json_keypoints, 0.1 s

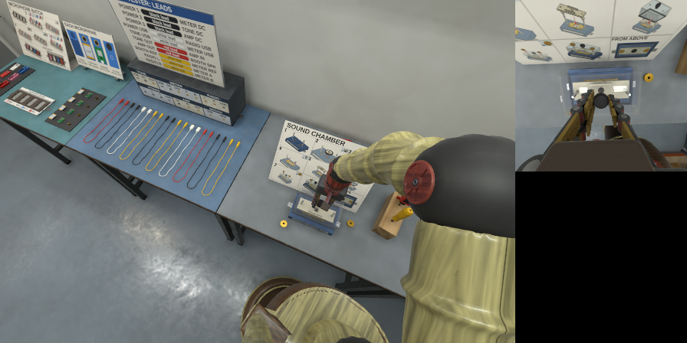R 428 230 141, 0 0 -100, 24 -97 0, 28. Base. Camera 29 235 986, 38 29 -88, 61 -79 0
{"arm": {"points": [427.3, 230.1, 261.3, 422.2, 253.4, 141.3, 433.5, 206.9, 141.4]}, "base": [0.0, 0.0, 0.000]}

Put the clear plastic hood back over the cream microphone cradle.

{"arm": {"points": [426.6, 229.7, 258.7, 423.0, 247.3, 138.7, 431.5, 212.3, 138.7]}}
